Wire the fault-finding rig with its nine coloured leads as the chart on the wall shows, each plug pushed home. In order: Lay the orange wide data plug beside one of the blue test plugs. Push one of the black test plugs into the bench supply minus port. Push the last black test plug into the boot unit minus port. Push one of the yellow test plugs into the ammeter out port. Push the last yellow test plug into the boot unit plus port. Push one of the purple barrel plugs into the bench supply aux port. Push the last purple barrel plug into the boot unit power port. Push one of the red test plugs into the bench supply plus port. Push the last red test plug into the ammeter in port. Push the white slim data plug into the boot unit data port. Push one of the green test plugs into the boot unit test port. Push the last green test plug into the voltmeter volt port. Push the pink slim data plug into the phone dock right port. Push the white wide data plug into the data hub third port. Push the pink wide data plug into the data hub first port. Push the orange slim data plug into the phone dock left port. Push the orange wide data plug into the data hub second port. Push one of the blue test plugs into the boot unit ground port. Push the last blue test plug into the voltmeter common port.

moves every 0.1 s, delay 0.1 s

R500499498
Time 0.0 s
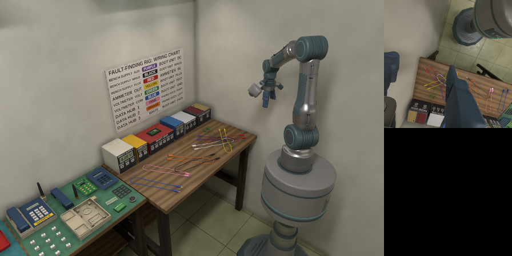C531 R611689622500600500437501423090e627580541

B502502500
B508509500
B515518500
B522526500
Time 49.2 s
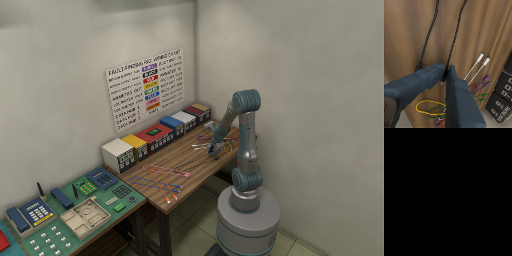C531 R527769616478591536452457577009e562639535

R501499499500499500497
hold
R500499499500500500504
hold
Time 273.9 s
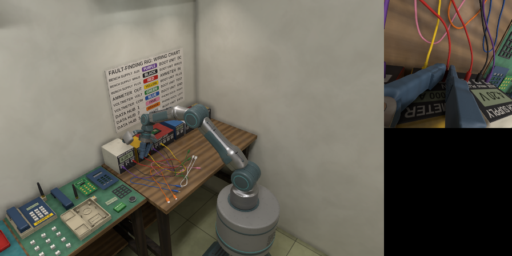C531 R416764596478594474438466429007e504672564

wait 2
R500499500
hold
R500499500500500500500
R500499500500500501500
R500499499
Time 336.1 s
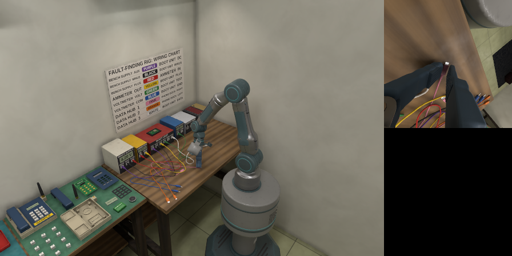C531 R508774582499593462497462407013e557641572

R501507499501500500496
hold
hold
hold
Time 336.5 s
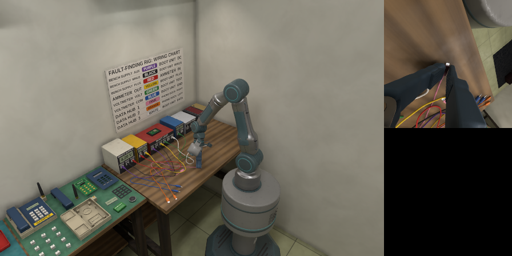C531 R508774582499593463497463407008e556641572

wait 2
R501505499500500500505
R501503499500500500512
R501501498
R501498498501500500513
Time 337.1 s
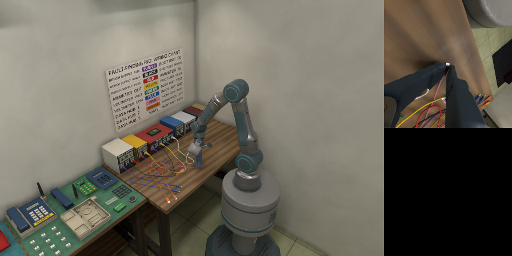C531 R508774582499592462497462408014e556641572

R501496497
R501494497
hold
R500497500
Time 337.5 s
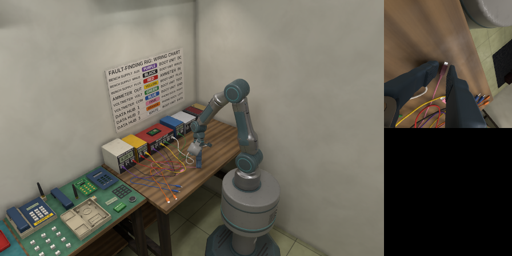C531 R508773581499593462497462407021e557640571

hold
hold
R501495500501503501492
R501492500501505501500
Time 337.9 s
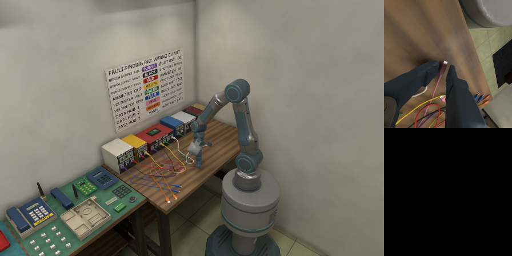C531 R507773581499593462497462407021e557640571

R501498499500504500500
R500507500500503500500
R499511500
R501508499
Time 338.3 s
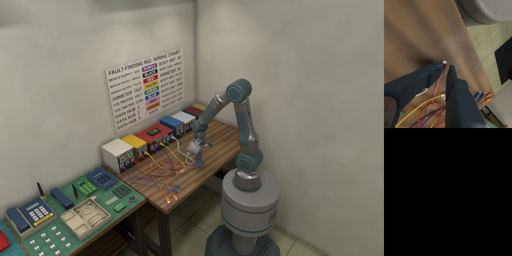C531 R507773582496593463491463408013e558640571

R501506499
R501505500
hold
hold
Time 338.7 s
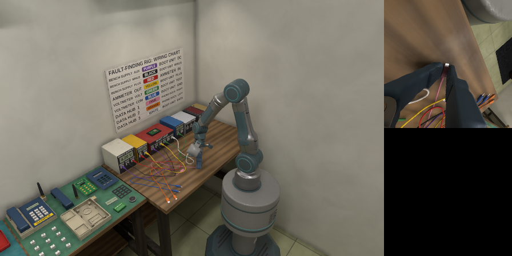C531 R507776582496593463491463407012e556641572

R500501499499500500496
hold
hold
R501501499
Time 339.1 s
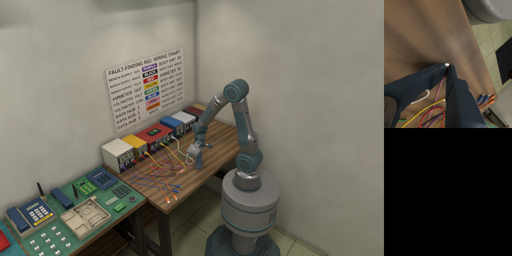C531 R507776582496593463491463408006e556641572

hold
hold
R505501507
R509500516500501500500
R512500522
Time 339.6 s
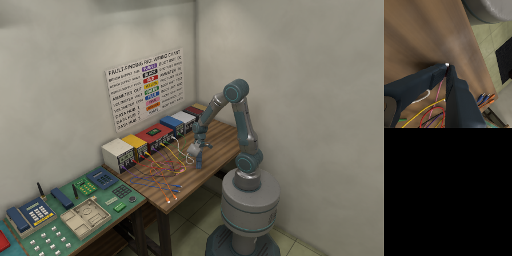C531 R508776583496593463491463408006e556641573

R512501523
R512501522
R512501522
R512501523501499500500
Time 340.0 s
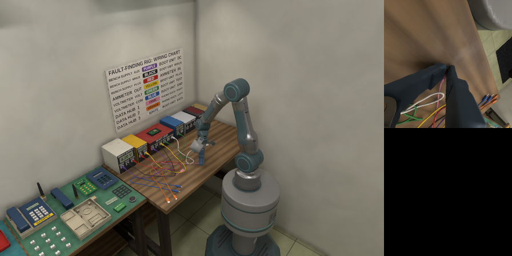C531 R513775593495592462490462408007e558642577

R511501523501498500500
R511501523501497499500
R511501522501496499500
R511501522501495500500
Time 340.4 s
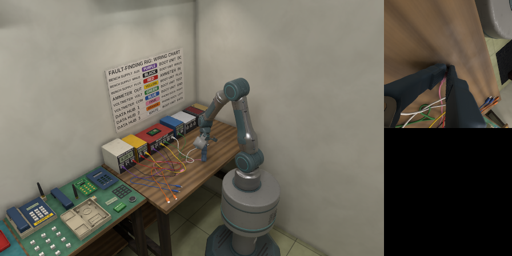C531 R517775601496593462493462408006e558642581

R511501523500494500500
R511501523501493499500
R511501523501492499500
R511501522501490499500
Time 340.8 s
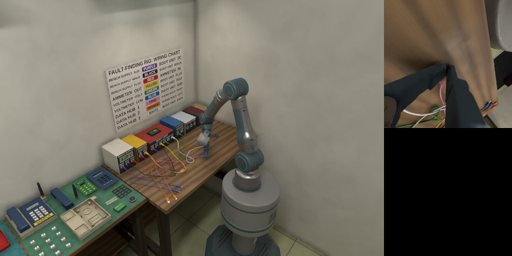C531 R521775612500593462502462407006e557644587

R511501523501488499500
R510500522500486499500
R511499522501483500500
R512500523501478500500
